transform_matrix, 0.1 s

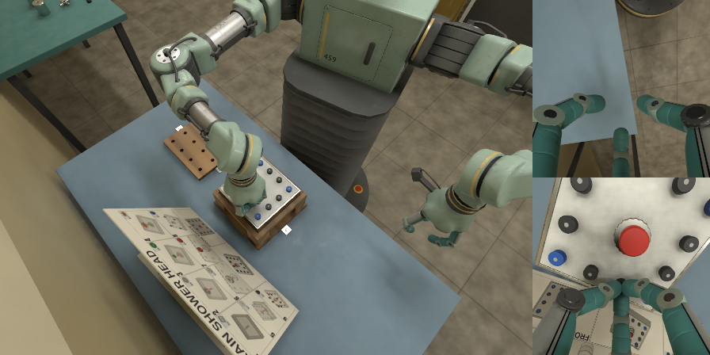R 516 -45 124, 0 0 -100, 30 95 0, 2, tips 0 -8 147, 8 4 147, -8 5 147. L 370 345 170, 0 0 -100, -100 -7 0, 39, tips 0 27 146, 24 -14 147, -24 -14 147. Base. Camera 744 160 818, -40 -26 -88, -52 85 -1
right matrix: -0.953 0.304 -0.002 0.516 0.304 0.953 0.004 -0.045 0.003 0.003 -1.000 0.124; gripper: 0.002; thumb: 0.000 -0.008 0.147; index: 0.008 0.004 0.147; middle: -0.008 0.005 0.147
left matrix: 0.074 -0.997 0.002 0.370 -0.997 -0.074 -0.001 0.345 0.001 -0.002 -1.000 0.170; gripper: 0.039; thumb: 0.000 0.027 0.146; index: 0.024 -0.014 0.147; middle: -0.024 -0.014 0.147
base: 0.000 0.000 0.000

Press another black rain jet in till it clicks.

right matrix: -0.953 0.304 -0.004 0.515 0.304 0.953 0.003 -0.044 0.004 0.002 -1.000 0.113; gripper: 0.000; thumb: 0.000 -0.007 0.147; index: 0.006 0.003 0.147; middle: -0.006 0.004 0.147
left matrix: 0.074 -0.997 0.002 0.370 -0.997 -0.074 -0.001 0.345 0.001 -0.002 -1.000 0.169; gripper: 0.040; middle: -0.024 -0.015 0.147
